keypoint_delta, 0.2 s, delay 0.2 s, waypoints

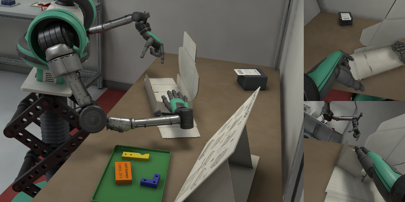R 105 738 1372, -16 80 57, 1 -58 82, 29, tips 53 104 75, 27 143 97, 5 153 102, -18 145 98, -40 123 85. L 30 618 1724, -13 77 -62, -95 -28 -14, 62, tips 15 7 124, 15 -97 126, 6 -43 75, -10 -40 66, -21 -39 60. Base. Camera 748, 2 44 90, 100 -4 0

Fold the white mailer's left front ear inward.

R499515501497502496498497504t503497503i500499501m500500500r500500500l500500500 L467543456515491487496485485t500489500i500507500m500500500r500500500l500501500 B500500500
